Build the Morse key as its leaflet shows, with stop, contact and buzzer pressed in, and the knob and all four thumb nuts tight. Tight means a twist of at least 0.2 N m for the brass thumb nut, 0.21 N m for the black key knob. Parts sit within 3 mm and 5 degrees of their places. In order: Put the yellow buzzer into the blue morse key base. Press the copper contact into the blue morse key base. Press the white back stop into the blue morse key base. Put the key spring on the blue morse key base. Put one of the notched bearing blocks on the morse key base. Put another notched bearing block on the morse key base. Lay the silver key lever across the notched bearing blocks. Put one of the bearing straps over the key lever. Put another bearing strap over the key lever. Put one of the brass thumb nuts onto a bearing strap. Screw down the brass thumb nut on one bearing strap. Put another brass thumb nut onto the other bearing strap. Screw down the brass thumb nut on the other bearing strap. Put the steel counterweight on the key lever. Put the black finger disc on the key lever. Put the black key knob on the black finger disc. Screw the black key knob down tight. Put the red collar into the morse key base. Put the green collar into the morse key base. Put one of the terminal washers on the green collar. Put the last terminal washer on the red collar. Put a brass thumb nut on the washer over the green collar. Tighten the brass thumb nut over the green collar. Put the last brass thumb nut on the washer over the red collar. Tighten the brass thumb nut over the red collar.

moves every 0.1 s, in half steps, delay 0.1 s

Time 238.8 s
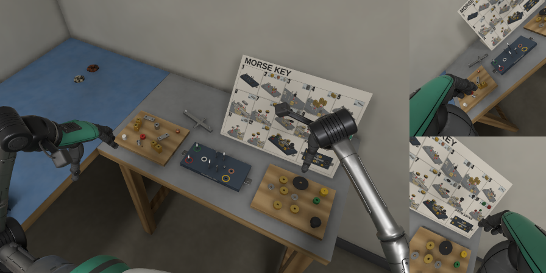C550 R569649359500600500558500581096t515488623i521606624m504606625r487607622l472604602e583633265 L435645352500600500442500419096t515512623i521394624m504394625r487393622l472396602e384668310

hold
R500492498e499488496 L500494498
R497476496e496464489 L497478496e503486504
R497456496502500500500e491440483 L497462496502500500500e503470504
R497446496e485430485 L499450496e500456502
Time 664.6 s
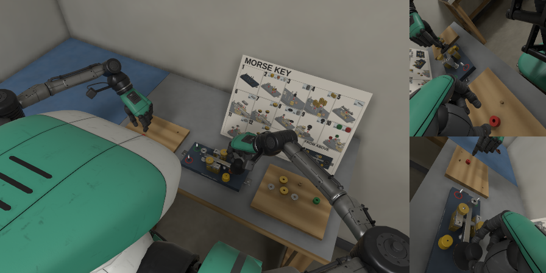C550 R528693383500600503430498572012t512528624i518567626m507545570r490542562l479541556e578635289 L445695423500600500420500561016t516475625i515431625m507456574r490460566l479461559e373634380

Rt504498500i498501500
Rt502495500i498504500
Rt500495500i499504500
Rt495498500i505503500
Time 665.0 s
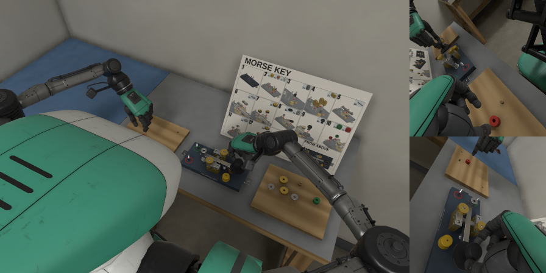C550 R528693383500600503430498572017t517524624i515569626m507545570r490542562l479541556e578635289 L445695423500600500420500561016t516475625i515431625m507456574r490460566l479461559e373634380

Rt487502500i512499500
Rt483506500i516494500
Rt485508500i513492500
Rt494509499i505492499
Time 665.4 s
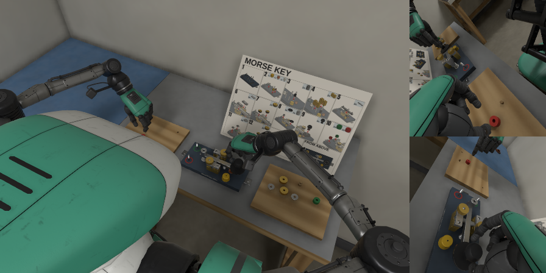C550 R528693383500600503430498572014t502527624i529567626m507545570r490542562l479541556e578635289 L445695423500600500420500561016t516475625i515431625m507456574r490460566l479461559e373634380

Rt504510499i498491498
Rt509511499i494489498
Rt509506500i495493498
Rt509505500i495494498
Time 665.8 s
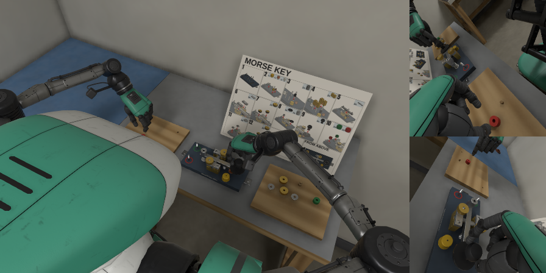C550 R528693383500600503430498572003t500534624i531560625m507545570r490542562l479541556e578635289 L445695423500600500420500561016t516475625i515431625m507456574r490460566l479461559e373634380

Ri494494498
Rt510505499i493494498
Rt512506498i493494497
Rt513506498i493494497
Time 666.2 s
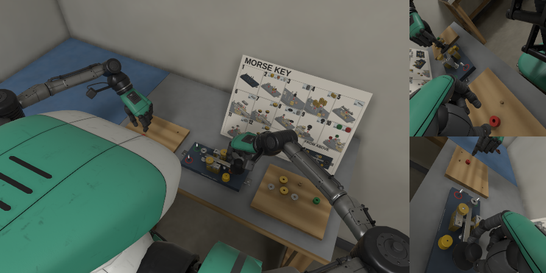C550 R528693383500600503430498572008t503531624i526563626m507545570r490542562l479541556e578635289 L445695423500600500420500561016t516475625i515431625m507456574r490460566l479461559e373634380

Rt513508497i493493497
Rt512509497i494492497
R499500498t510510497i495491497
Rt505500500i496500500
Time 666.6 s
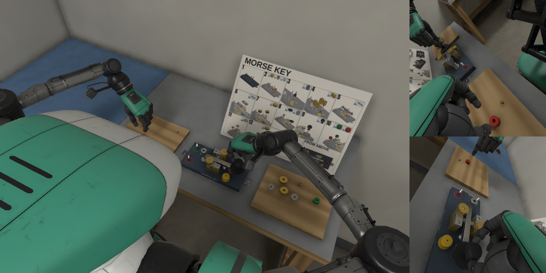C550 R528693383500600503430498572013t513527624i517567625m507545570r490542562l479541556e578635289 L445695423500600500420500561016t516475625i515431625m507456574r490460566l479461559e373634380

Rt504497500i498503500
Rt502496500i499504500
Rt498497500i503503500
Rt490500500i510500500
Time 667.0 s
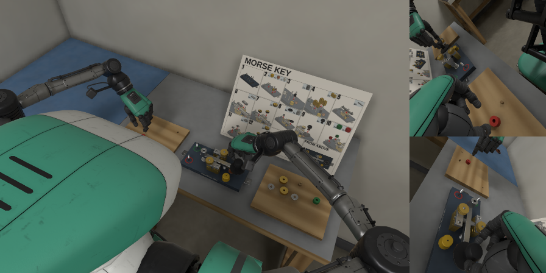C550 R528693383500600503430498572019t517524624i514570625m507545570r490542562l479541556e578635289 L445695423500600500420500561016t516475625i515431625m507456574r490460566l479461559e373634380

Rt484505500i515496500
Rt484508500i515492500
Rt491509500i508492500
Rt500509500i500491499
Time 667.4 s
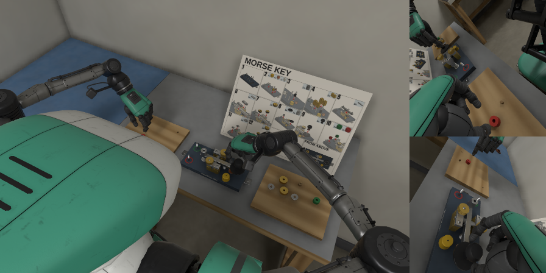C550 R528693383500600503430498572011t499528624i532565626m507545570r490542562l479541556e578635289 L445695423500600500420500561016t516475625i515431625m507456574r490460566l479461559e373634380

Rt507511499i495490498
Rt508510499i494490498
Rt508505499i495494498
Rt509504500i495494498
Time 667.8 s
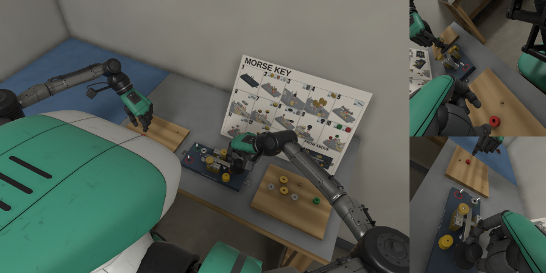C550 R528693383500600503430498572002t500535624i530559626m507545570r490542562l479541556e578635289 L445695423500600500420500561016t516475625i515431625m507456574r490460566l479461559e373634380

Rt510504499i494495497
Rt510505498i493495497
Rt511505498i492495497
Rt512506498i493493498
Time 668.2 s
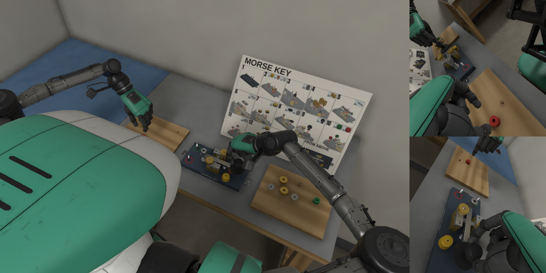C550 R528693383500600503430498572008t505531624i525564625m507545570r490542562l479541556e578635289 L445695423500600500420500561016t516475625i515431625m507456574r490460566l479461559e373634380

Rt511507498i493492498
Rt510509497
hold
Rt503497500i498502500
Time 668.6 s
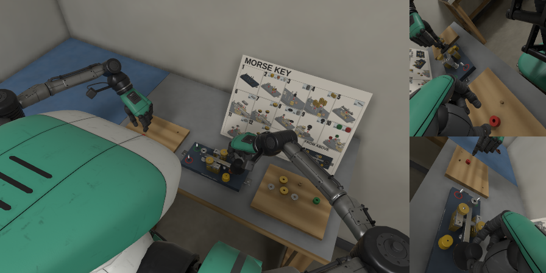C550 R528693383500600503430498572012t515529624i516567626m507545570r490542562l479541556e578635289 L445695423500600500420500561016t516475625i515431625m507456574r490460566l479461559e373634380

Rt502494500i498505500
Rt500495500i500504500
Rt493498500i506502500
Rt486502500i514498500
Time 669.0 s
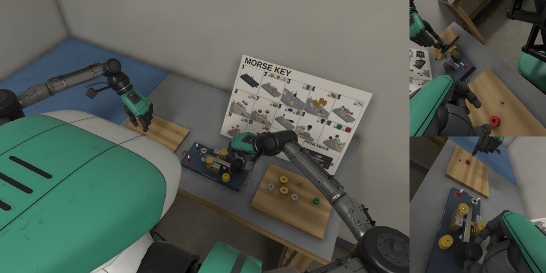C550 R528693383500600503430498572019t517523624i515571626m507545570r490542562l479541556e578635289 L445695423500600500420500561016t516475625i515431625m507456574r490460566l479461559e373634380

Rt483507500i516493500
Rt488509500i512492499
Rt496509500i503491499
Rt504510499i496491498
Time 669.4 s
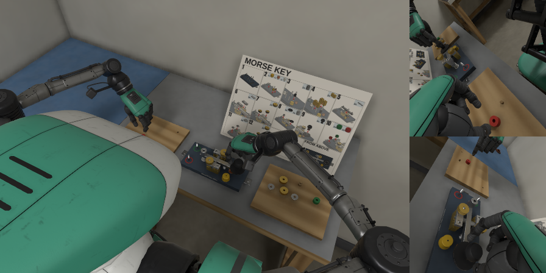C550 R528693383500600503430498572009t498530624i533564625m507545570r490542562l479541556e578635289 L445695423500600500420500561016t516475625i515431625m507456574r490460566l479461559e373634380

R500500500t508510499i494490498
Rt509506499i495493498
Ri495494498
Rt509505499i494494498
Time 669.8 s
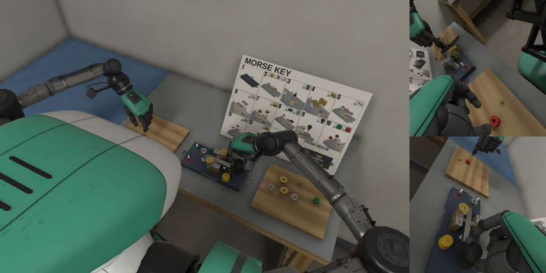C550 R528693383500600503430498572004t501533624i530560625m507545570r490542562l479541556e578635289 L445695423500600500420500561016t516475625i515431625m507456574r490460566l479461559e373634380

Rt510505499i493495498
Rt512506498i493494497
Rt513507498i493494497
Rt513508497i493493497
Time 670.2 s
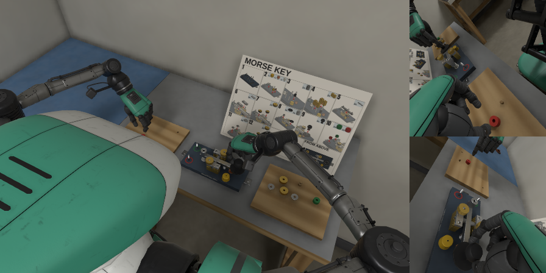C550 R528693383500600503430498572010t506529624i524564626m507545570r490542562l479541556e578635289 L445695423500600500420500561016t516475625i515431625m507456574r490460566l479461559e373634380

Rt511510497i493491497
Rt509511497
Rt504500500i497501500
Rt502497500i499504500
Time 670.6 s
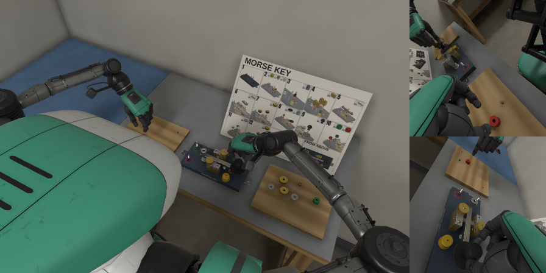C550 R528693383500600503430498572014t516527624i515567625m507545570r490542562l479541556e578635289 L445695423500600500420500561016t516475625i515431625m507456574r490460566l479461559e373634380

Rt501496500i499504500
Rt496497500i504503500
Rt489500500i511499500
Rt483505500i516495500
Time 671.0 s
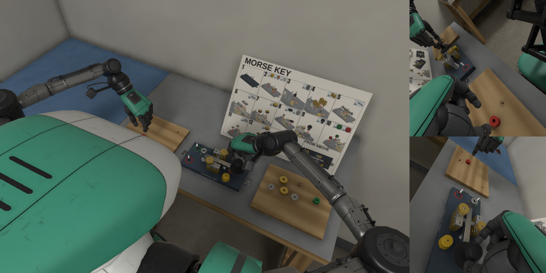C550 R528693383500600503430498572020t514523624i517571625m507545570r490542562l479541556e578635289 L445695423500600500420500561016t516475625i515431625m507456574r490460566l479461559e373634380

Rt485509500i515492500
Rt493509500i507492500
Rt502510500i499491499
Rt508511499i494490498
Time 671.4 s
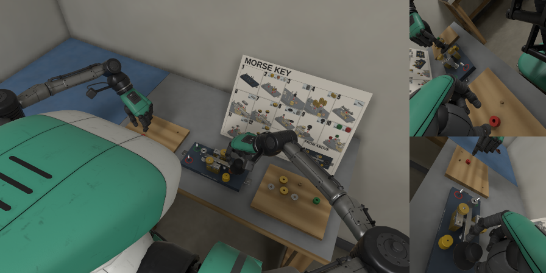C550 R528693383500600503430498572007t498532624i533562626m507545570r490542562l479541556e578635289 L445695423500600500420500561016t516475625i515431625m507456574r490460566l479461559e373634380

Rt509507500i494492498
hold
Rt509505499i495494498
Rt510505498i494494497
